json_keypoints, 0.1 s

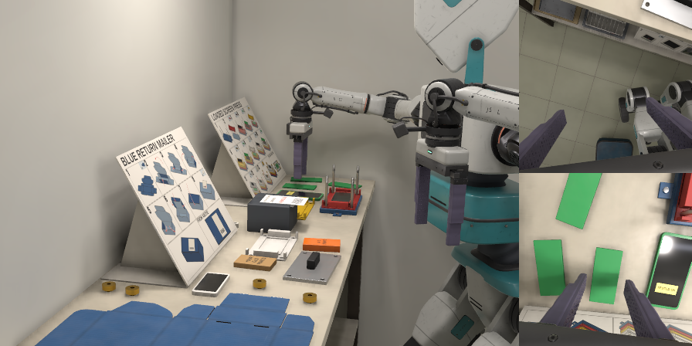R 303 -630 49, 0 0 -100, 47 88 0, 60. L 290 300 148, 0 0 -100, 0 -100 0, 128. Base. Camera 922 1548 561, -21 -95 -22, -98 21 1
{"right": {"points": [303.3, -630.4, 168.8, 284.6, -665.7, 48.7, 322.1, -594.7, 48.9]}, "left": {"points": [290.1, 300.4, 268.0, 290.2, 226.2, 148.1, 290.0, 374.2, 148.0]}, "base": [0.0, 0.0, 0.000]}

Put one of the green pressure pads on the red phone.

{"right": {"points": [304.6, -630.1, 154.8, 286.0, -665.3, 34.7, 323.5, -594.3, 34.9]}}
